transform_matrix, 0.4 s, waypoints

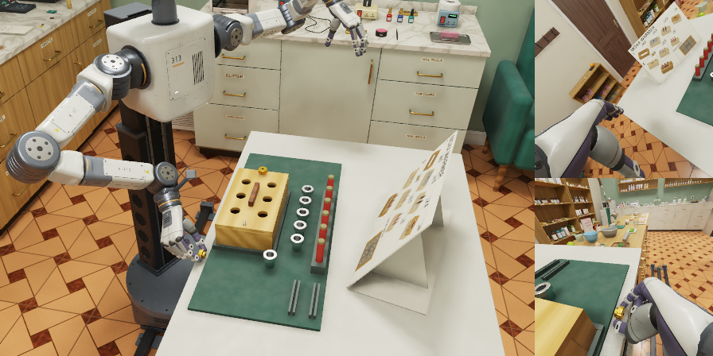R 464 -319 876, 58 27 -77, 42 -91 0, 10, tips 15 29 124, 15 65 125, 6 44 73, -10 40 65, -21 39 58. L 403 425 1193, 0 0 -100, -100 0 0, 96, tips 15 12 123, 21 -106 124, 4 -106 125, -13 -107 122, -28 -104 102. Base. Camera 1189 -981 1810, -50 64 -58, 78 62 2
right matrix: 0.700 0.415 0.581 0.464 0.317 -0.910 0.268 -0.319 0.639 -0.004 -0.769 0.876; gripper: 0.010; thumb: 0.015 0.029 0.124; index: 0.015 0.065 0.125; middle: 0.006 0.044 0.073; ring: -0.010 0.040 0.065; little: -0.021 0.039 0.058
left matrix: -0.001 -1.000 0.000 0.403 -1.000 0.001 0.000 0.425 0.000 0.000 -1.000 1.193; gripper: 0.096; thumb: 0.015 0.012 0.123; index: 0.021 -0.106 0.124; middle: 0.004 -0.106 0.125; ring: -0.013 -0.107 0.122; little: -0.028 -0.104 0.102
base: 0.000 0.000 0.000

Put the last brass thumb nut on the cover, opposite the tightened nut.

right matrix: 0.773 0.419 0.476 0.473 0.357 -0.908 0.219 -0.323 0.524 0.001 -0.852 0.897; gripper: 0.000; thumb: 0.016 0.045 0.119; index: 0.017 0.049 0.120; middle: 0.006 0.044 0.069; ring: -0.010 0.040 0.061; little: -0.020 0.040 0.055
